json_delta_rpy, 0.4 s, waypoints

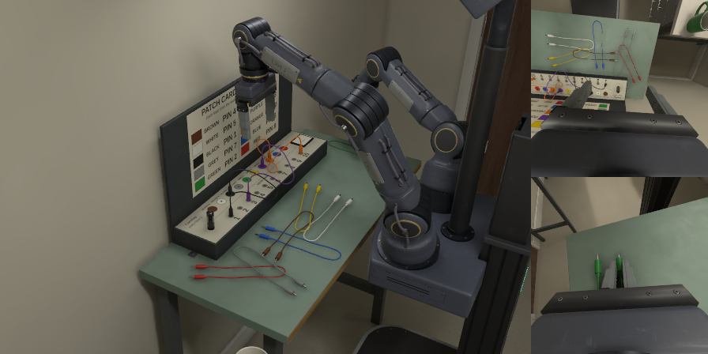R 347 -400 15, -74 18 -64, 23 97 0, 10. L 434 281 434, -7 -1 -100, 1 100 -1, 100. Base. Camera -248 1397 1110, 43 -73 -53, -86 -51 0

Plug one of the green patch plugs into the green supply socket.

{"right": {"position": {"x": 1.9, "y": 22.9, "z": 49.8}, "rotation": {"roll": -2.0, "pitch": -7.7, "yaw": 1.3}, "grip": 0.00}, "left": {"position": {"x": 0.0, "y": -0.2, "z": 0.1}}, "base": {"forward": 0.1, "left": 0.0, "turn_left": 0.0}}
